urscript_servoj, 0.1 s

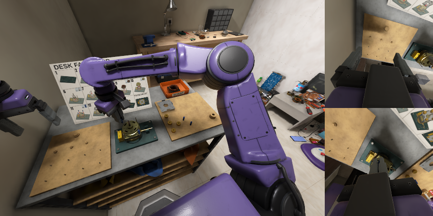R joints 131 9 66 85 -18 -97 52, 463 25 114, 0 0 -100, 66 -75 0, 7. L joints 170 13 6 97 12 -89 34, 478 269 178, 0 0 -100, 0 -100 0, 94. Torso joints 610. Base. Head -23 46. Camera 124 -31 477, 64 -27 -72, -39 -92 0
servoj([2.2892, 0.1547, 1.1482, 1.4898, -0.3181, -1.6908, 0.9023]) # right
rq_move(237) # right
servoj([2.9593, 0.2229, 0.1092, 1.6894, 0.2068, -1.5458, 0.5909]) # left
rq_move(0) # left
set_torso([0.610])
set_base([0.000, 0.000, 0.0000])
set_head([-0.4010, 0.8014])

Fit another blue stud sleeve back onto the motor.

servoj([2.2642, 0.1569, 1.1299, 1.5236, -0.3684, -1.6287, 0.8918]) # right
rq_move(255) # right
